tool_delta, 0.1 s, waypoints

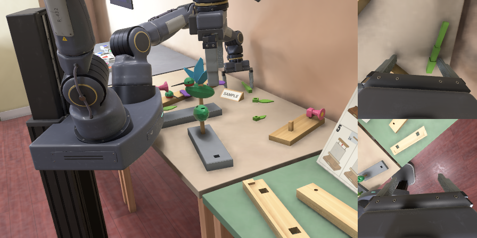R 51 233 784, 0 100 0, -17 0 -98, 110. L 215 617 1764, 3 97 -26, 99 0 11, 110. Base. Camera 633, -4 39 92, 99 10 0

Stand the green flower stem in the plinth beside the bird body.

R500500500500500500500 L500500500500500499460 B500500500
